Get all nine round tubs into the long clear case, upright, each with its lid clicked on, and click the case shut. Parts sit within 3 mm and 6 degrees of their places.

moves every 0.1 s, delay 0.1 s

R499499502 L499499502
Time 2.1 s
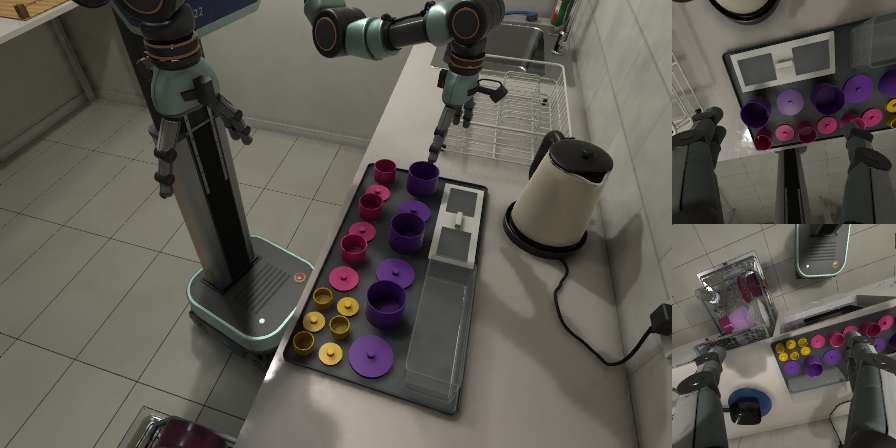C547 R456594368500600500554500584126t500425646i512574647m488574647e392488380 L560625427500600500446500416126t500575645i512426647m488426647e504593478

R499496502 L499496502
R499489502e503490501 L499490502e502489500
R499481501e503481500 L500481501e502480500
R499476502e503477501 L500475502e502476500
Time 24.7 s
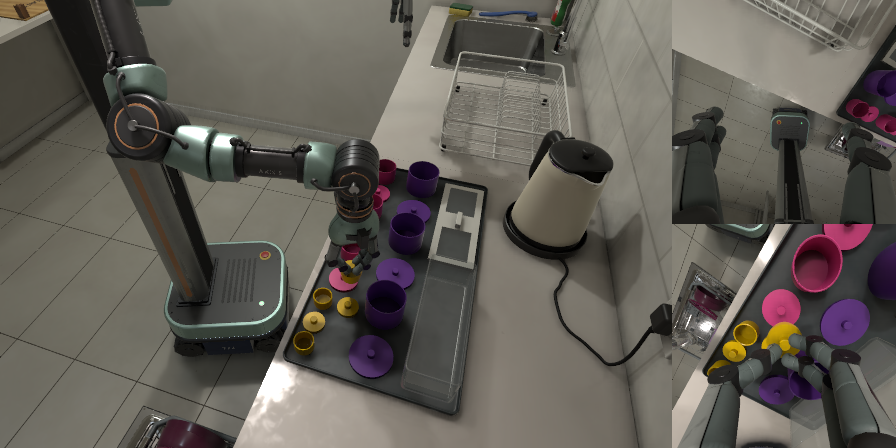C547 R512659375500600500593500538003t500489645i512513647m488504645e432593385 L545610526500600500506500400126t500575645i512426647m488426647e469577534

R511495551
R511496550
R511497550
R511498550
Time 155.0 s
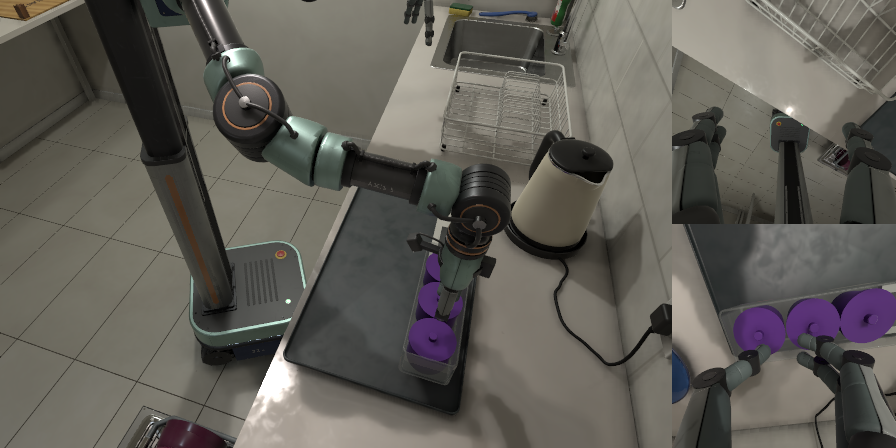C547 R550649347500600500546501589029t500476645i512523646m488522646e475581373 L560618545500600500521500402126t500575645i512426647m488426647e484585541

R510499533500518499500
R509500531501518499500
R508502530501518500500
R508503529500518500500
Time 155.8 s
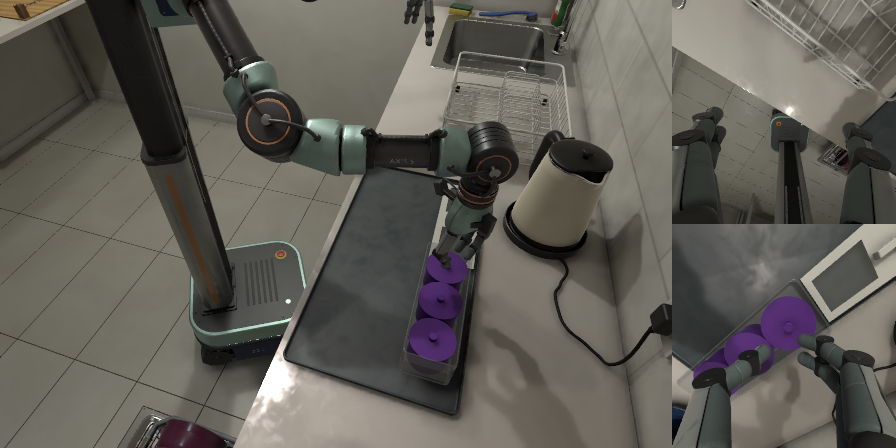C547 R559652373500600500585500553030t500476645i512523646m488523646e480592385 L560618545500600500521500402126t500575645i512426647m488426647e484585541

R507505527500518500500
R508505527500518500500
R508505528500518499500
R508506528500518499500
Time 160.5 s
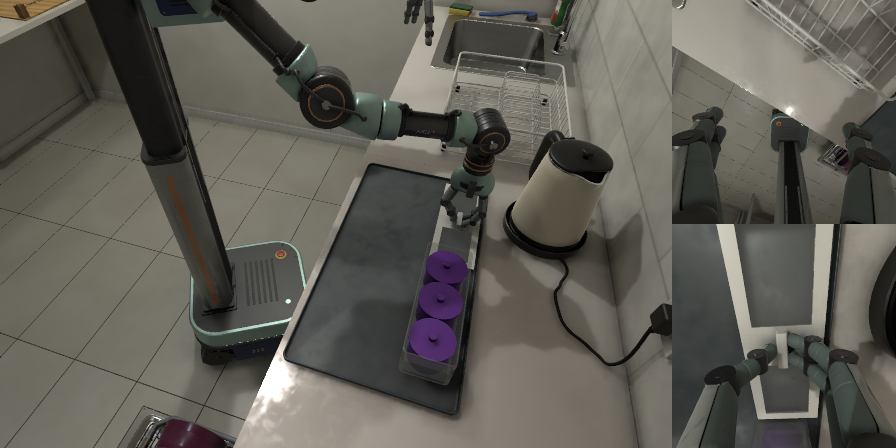C547 R576675418500600500595500468010t500484646i512511647m488511647e498599421 L560618545500600500521500402126t500575645i512426647m488426647e484585541

Rt500514495i500494497m500493497
Rt500516493i500490496m500490496
Rm500489496
R499496500t500514494
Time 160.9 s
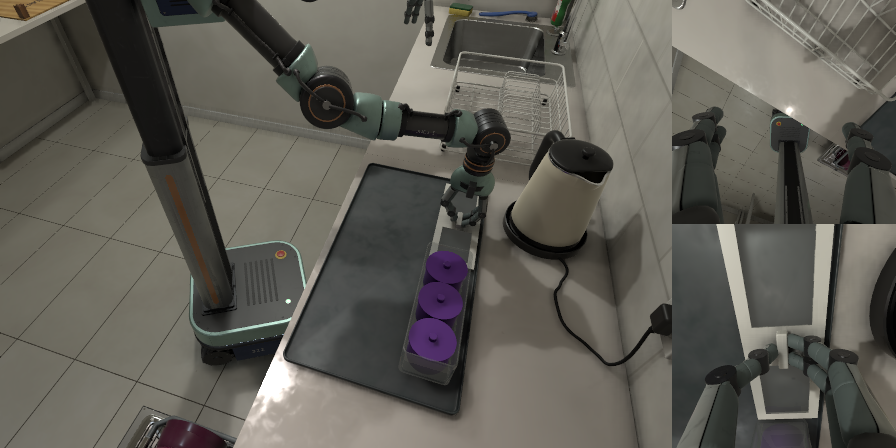C547 R575675418499600500595501468007t500486646i512511647m488511647e498599421 L560618545500600500521500402126t500575645i512426647m488426647e484585541

R498492500
R498483500m500489495
R498473501
R498464501
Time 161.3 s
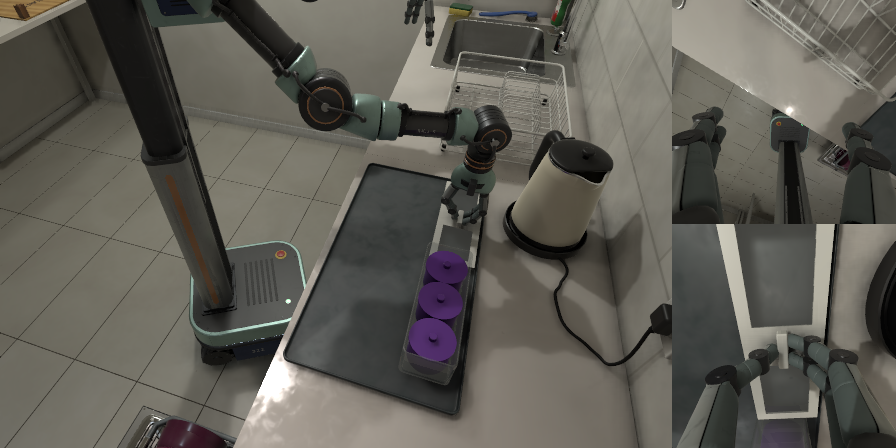C547 R575670418500600500595501468007t500487646i512511647m488511647e496600419 L560618545500600500521500402126t500575645i512426647m488426647e484585541

R498461501
R498464500
R497471498
R496479494500500500500
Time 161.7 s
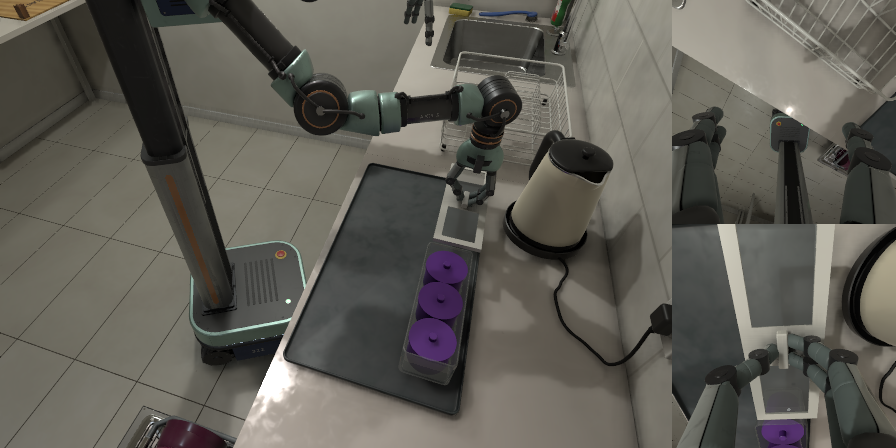C547 R575655418500600500595500468007t500487646i512511647m488510647e495600416 L560618545500600500521500402126t500575645i512426647m488426647e484586541

R493483486
R489486477
R487489469
R484493461
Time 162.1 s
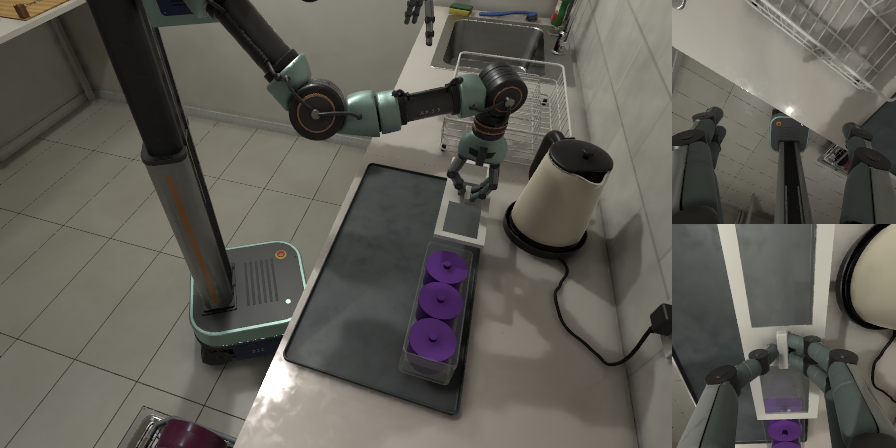C547 R572649410500600500595500468007t500487646i512511647m488510647e492599407 L560618545500600500521500402126t500575645i512426647m488426647e484586541

R481496453
R479499450
R480501451
R480502450
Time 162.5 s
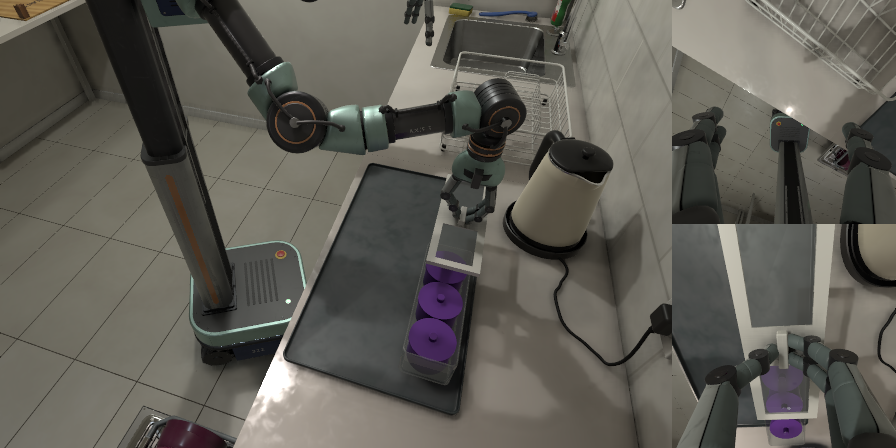C547 R564648389500600500595500468007t500487646i512511647m488510647e484594390 L560618545500600500521500402126t500575645i512426647m488426647e484586541

R480503451
R480504453
R481505455
R484505462
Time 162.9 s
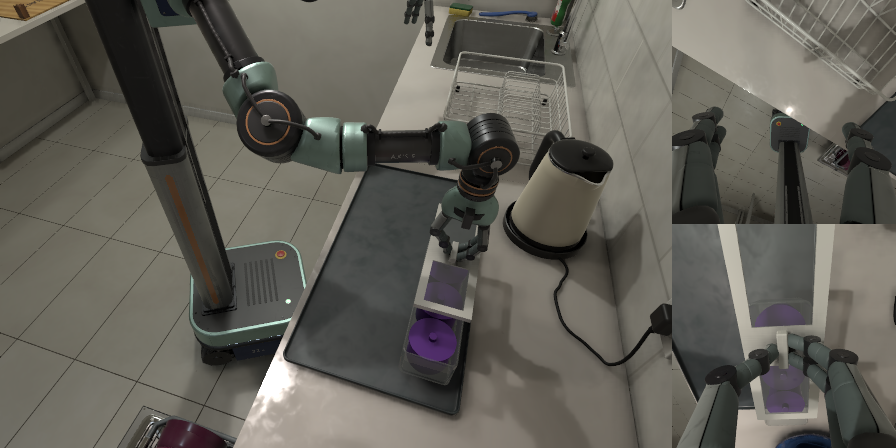C547 R557650368500600500595500468007t500487646i512511647m488510647e477587379 L560618545500600500521500402126t500575645i512426647m488426647e484585541

R487503470
R490502479499500500500
R493501487
R495499494
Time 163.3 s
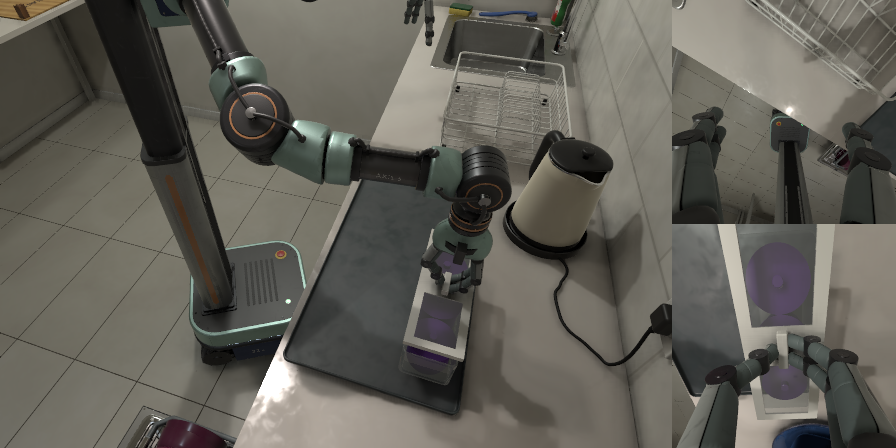C547 R552653355500600500595500468007t500487646i512511647m488510647e475584375 L560618545500600500521500402126t500575645i512426647m488426647e484585541

hold
hold
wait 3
R499498502
hold
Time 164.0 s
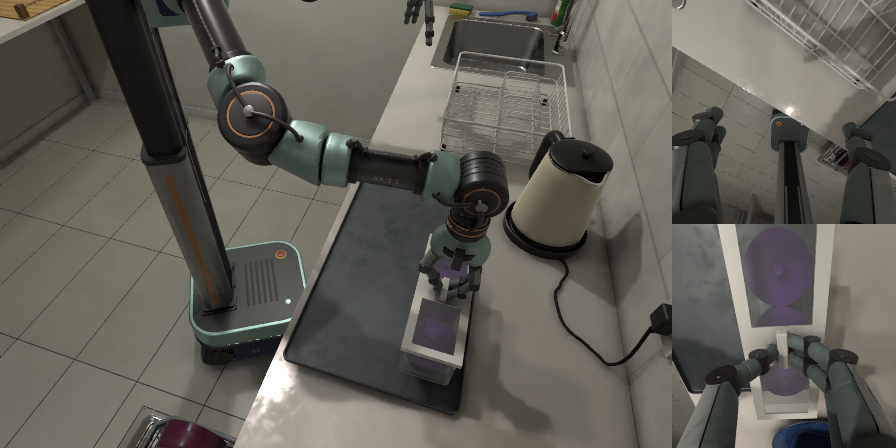C547 R552653354500600500595500468007t500487646i512511647m488510647e475584375 L560618545500600500521500402126t500575645i512426647m488426647e484585541

hold
R498498501
hold
R498499501
R497502502
R497505502500499499500
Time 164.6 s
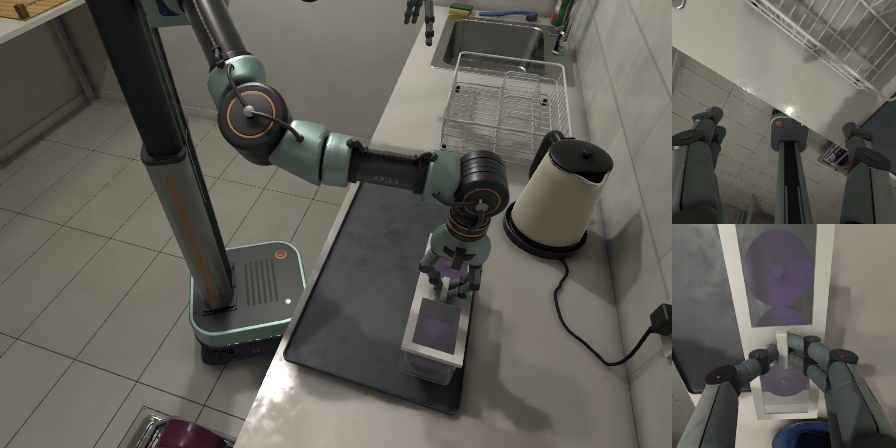C547 R552653354500600500595500468007t500487646i512511647m488510647e475584375 L560618545500600500521500402126t500575645i512426647m488426647e484585541

R498508502
R498509501
R498509501
R498510501
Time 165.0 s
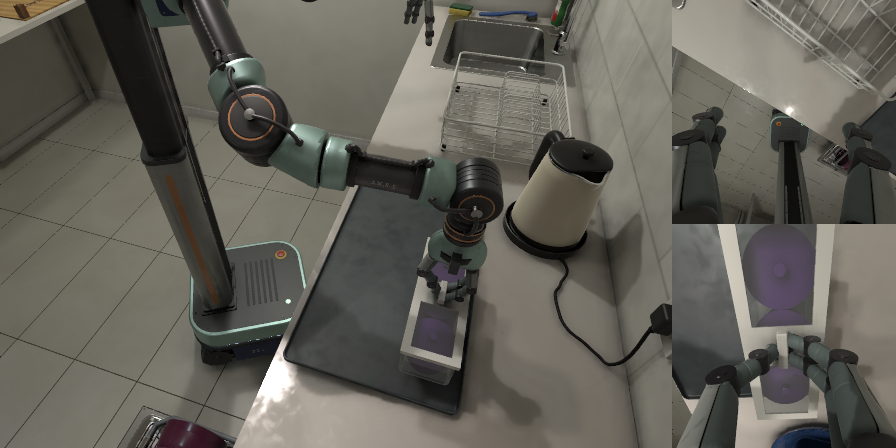C547 R551657355500600500595499469007t500487645i512511647m488510647e475586376 L560618545500600500521500402126t500575645i512426647m488426647e484585541

R498513501
R498517501
R499519501
R499520501
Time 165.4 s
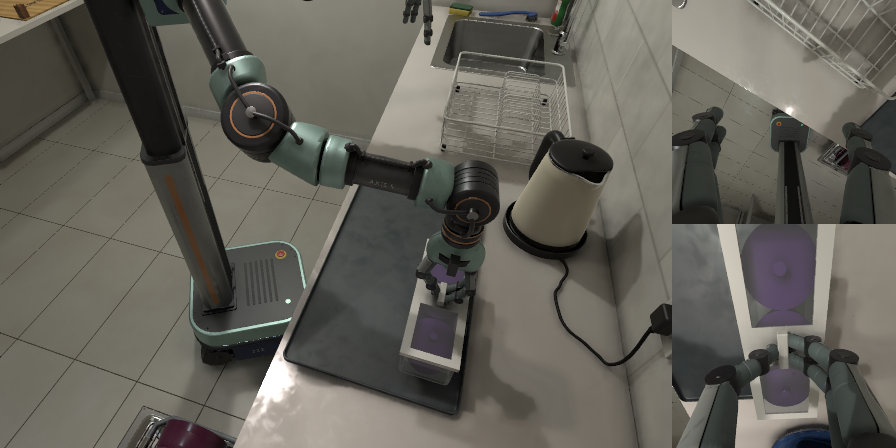C547 R551657355501600499595498469007t500487645i512511646m488511646e477587378 L559618546500600500521500402126t500575645i512426647m488426647e484585541

R499521501
R498520501
R498514501
R498507501
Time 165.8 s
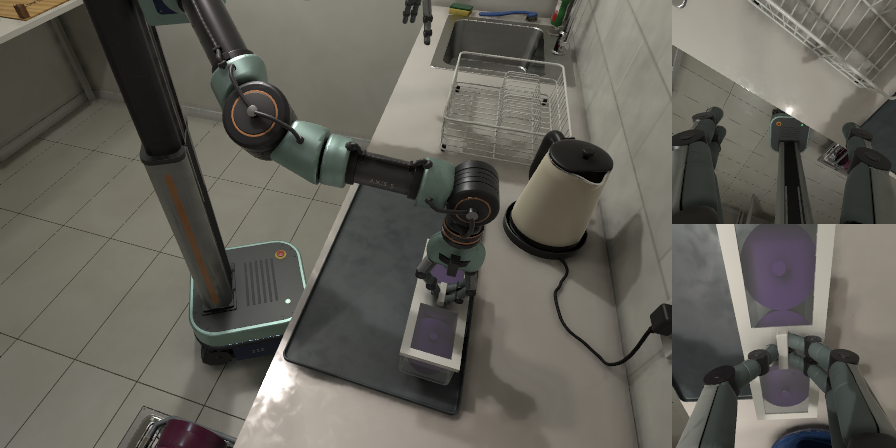C547 R551657355501600499595499469007t500487645i512511646m488511646e477587378 L559618546500600500521500402126t500575645i512426647m488426647e485585541

R498502501
R498499501
R498498501500500500500
hold
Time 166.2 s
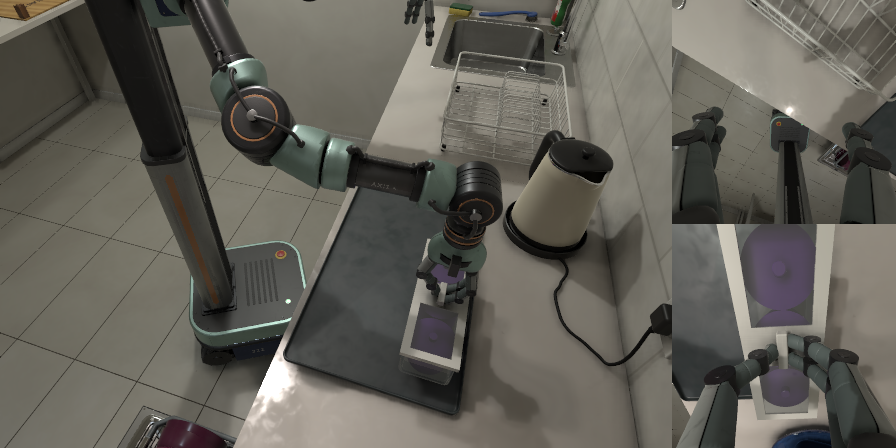C547 R551657355500600500595500469007t500487645i512511646m488510646e475586377 L560618544500600500522500402126t500575645i512426647m488426647e484585541

hold
hold
Rt500507497i500495498m500495498
R498497501t500499500i500499500m500499500
Rt500498500i500501500m500501500
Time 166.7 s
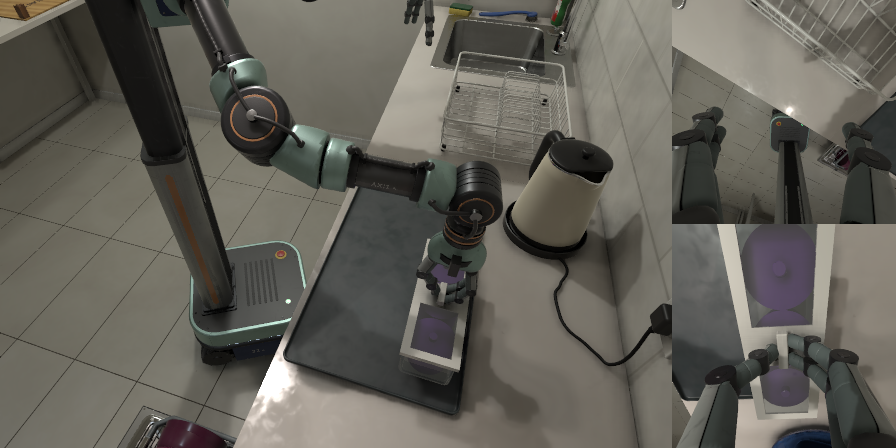C547 R551657355500600500595500469008t500486645i512511647m488511647e475586377 L560618545500600500521500402126t500575645i512426647m488426647e484585541

R498496501t500497500i500503500m500503500
R498494501t500497500i500504500m500504500
R498489501t500493500i500509500m500509500
R498480501t500485500i500516500m500516500
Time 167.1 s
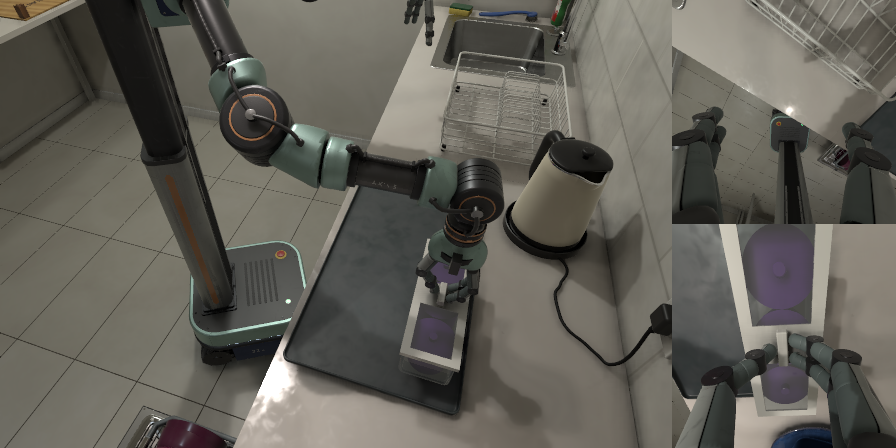C547 R551655355500600500595500469017t500482646i512515647m488515647e475585376 L560618545500600500521500402126t500575645i512426647m488426647e484585541

R498471501i500515500m500515500
R498469501
R498472501
R498479501
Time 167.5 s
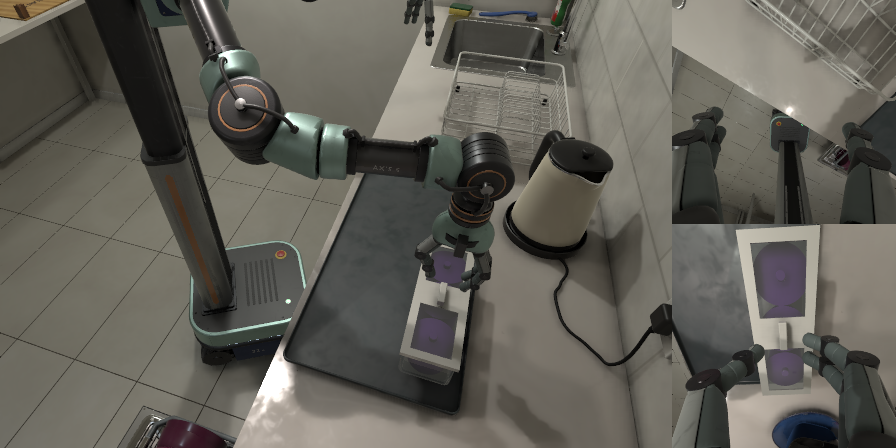C547 R551644355500600500595500469043t500469646i512529647m488529647e473581372 L560618545500600500521500402126t500575645i512426647m488426647e484585541

R498487501
R498494501
hold
hold
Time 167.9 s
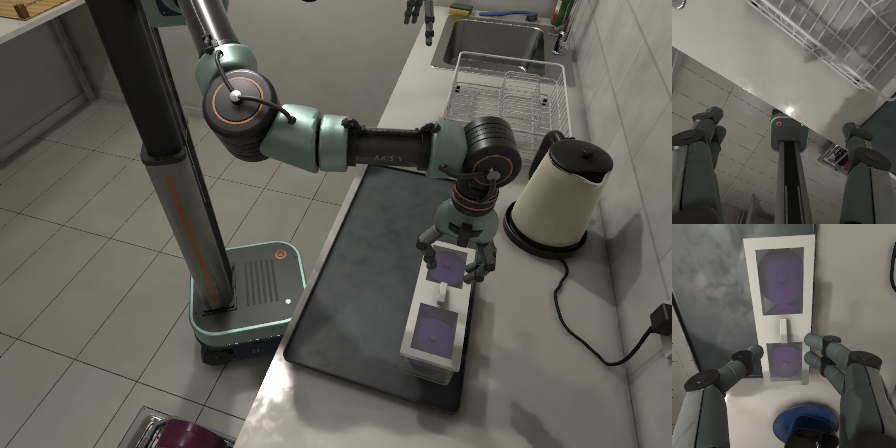C547 R551640355500600500595500469045t500468646i512530647m488530647e472577370 L560618545500600500521500402126t500575645i512426647m488426647e484585541

hold
R498498501
hold
hold
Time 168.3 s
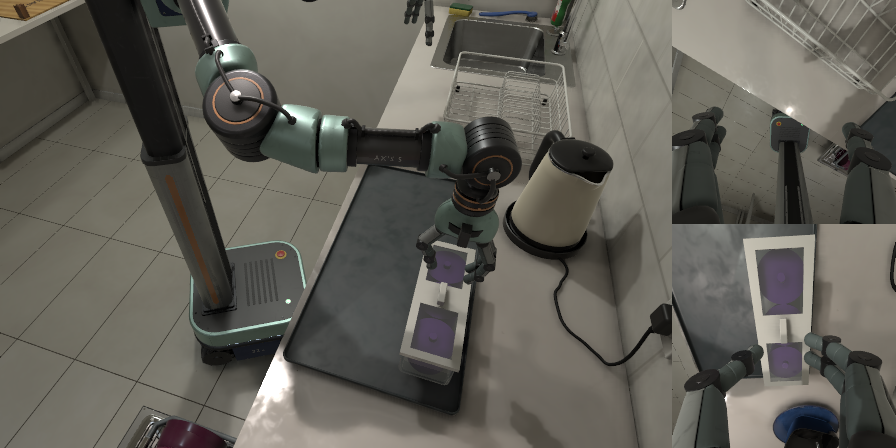C547 R551640355500600500595500469045t500468646i512530647m488530647e472577370 L560618545500600500521500402126t500575645i512426647m488426647e484585541

hold
hold
hold
hold
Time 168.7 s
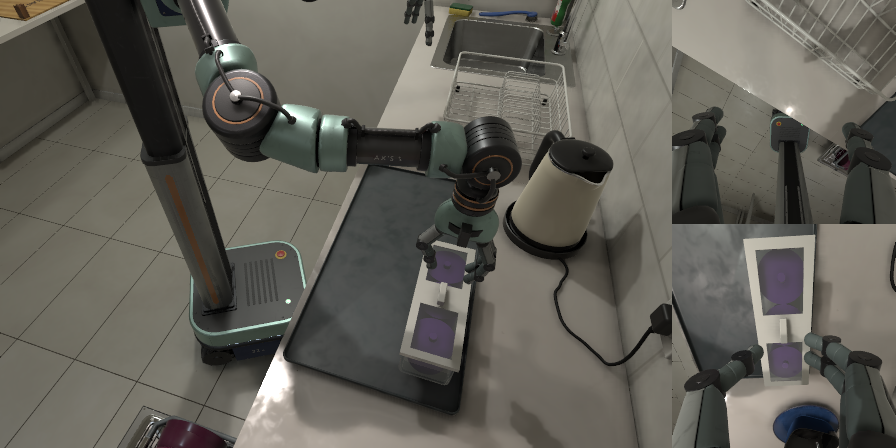C547 R551640355500600500595500469045t500468646i512530647m488530647e472577370 L560618545500600500521500402126t500575645i512426647m488426647e484585541

done
